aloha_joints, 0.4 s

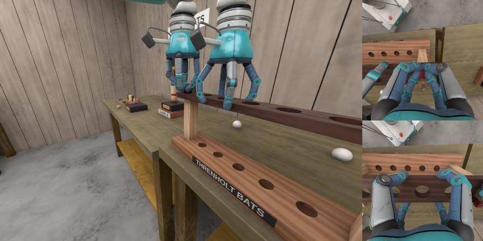R joints 106 27 -85 79 -74 83 -111, 470 -5 175, 1 0 -100, 100 6 1, 80, tips 0 -45 123, 44 0 123, 0 48 123, -47 0 123. L joints 99 38 -78 77 -79 89 151, 526 103 193, 3 -1 -100, -1 100 -1, 8, tips 0 8 121, 8 0 121, 0 -13 123, -12 0 123. Torso joints 398. Base. Head 13 20. Camera 168 22 231, 91 22 -34, 23 -97 0
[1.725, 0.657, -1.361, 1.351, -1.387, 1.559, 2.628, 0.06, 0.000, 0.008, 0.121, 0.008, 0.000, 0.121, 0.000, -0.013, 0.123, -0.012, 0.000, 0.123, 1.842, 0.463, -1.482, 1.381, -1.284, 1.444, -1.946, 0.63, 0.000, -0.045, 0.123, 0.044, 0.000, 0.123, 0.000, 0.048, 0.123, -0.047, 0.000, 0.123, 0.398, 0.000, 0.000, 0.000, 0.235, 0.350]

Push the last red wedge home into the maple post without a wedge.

[1.726, 0.655, -1.360, 1.350, -1.386, 1.559, 2.628, 0.11, 0.000, 0.012, 0.122, 0.012, 0.000, 0.121, 0.000, -0.017, 0.123, -0.016, 0.000, 0.123, 1.846, 0.459, -1.484, 1.378, -1.283, 1.451, -1.945, 0.69, 0.000, -0.049, 0.123, 0.047, 0.000, 0.123, 0.000, 0.052, 0.123, -0.052, 0.000, 0.123, 0.398, 0.000, 0.000, 0.000, 0.235, 0.350]
